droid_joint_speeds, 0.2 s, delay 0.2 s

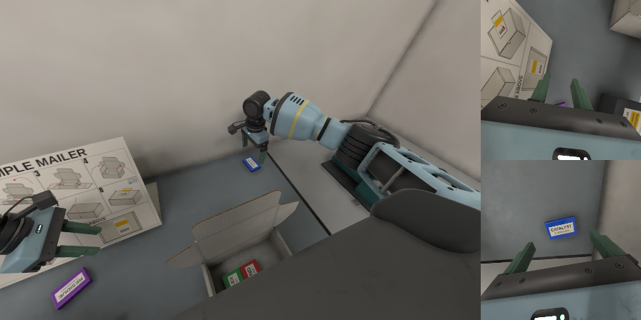R joints 94 34 -69 71 71 -92 115, 609 -266 862, 1 0 -100, 99 16 1, 106. L joints 106 68 -91 116 -78 62 -45, 439 244 909, 2 -47 -88, -100 -5 0, 40. Torso joints 425. Base. Camera 178 -31 1334, 63 -27 -73, -39 -92 0

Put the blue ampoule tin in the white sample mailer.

[-0.18, -0.08, -0.04, -0.21, -0.14, 0.21, -0.07, 0.03, 0.00, 0.00, 0.00, 0.00, 0.00, 0.00, 0.00, 0.63, 0.000, 0.000, 0.000, 0.00]
